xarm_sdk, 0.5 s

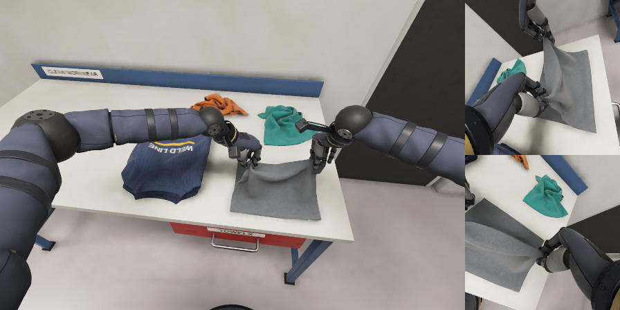R 568 -203 959, -23 0 -97, 97 -2 -23, 0, tips 12 37 125, 21 51 126, 4 51 126, -13 47 122, -28 49 109. L 556 -1 940, -6 -4 -100, -51 86 0, 0, tips 16 -43 123, 22 -59 126, 4 -56 125, -12 -50 122, -27 -53 110. Base. Head 6 49. Camera 128 8 1474, 66 7 -75, 10 -100 0
right.set_servo_cartesian([568.2, -203.2, 959.4, -166.9, 0.2, 88.9])
right.set_gripper_position(0)
right.move_thumb(12.3, 37.4, 124.7)
right.move_index(21.3, 50.8, 125.8)
right.move_middle(4.2, 50.5, 125.8)
right.move_ring(-12.8, 47.3, 121.9)
right.move_little(-27.6, 48.9, 109.1)
left.set_servo_cartesian([556.5, -0.7, 940.2, 179.9, -4.1, -149.0])
left.set_gripper_position(0)
left.move_thumb(16.2, -43.0, 122.6)
left.move_index(22.3, -59.2, 126.5)
left.move_middle(3.7, -55.6, 125.3)
left.move_ring(-12.3, -50.2, 121.6)
left.move_little(-27.4, -52.5, 109.6)
base.move(0.0, 0.0, 0.0)
head.move(5.7, 48.7)

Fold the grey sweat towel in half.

right.set_servo_cartesian([602.1, -208.5, 922.8, -161.1, 0.0, 88.5])
right.move_thumb(17.7, 66.0, 112.4)
right.move_index(19.2, 33.6, 117.9)
right.move_middle(4.8, 43.3, 121.9)
right.move_ring(-12.8, 48.1, 121.9)
right.move_little(-27.5, 48.8, 109.1)
left.set_servo_cartesian([585.6, -4.5, 909.5, 178.9, -5.4, -146.1])
left.move_thumb(17.5, -58.0, 116.2)
left.move_index(19.8, -44.7, 120.7)
left.move_middle(4.4, -50.1, 122.7)
left.move_ring(-12.3, -50.4, 121.6)
left.move_little(-27.3, -52.9, 109.6)
base.move(-0.1, 0.0, 0.0)
head.move(5.6, 48.7)
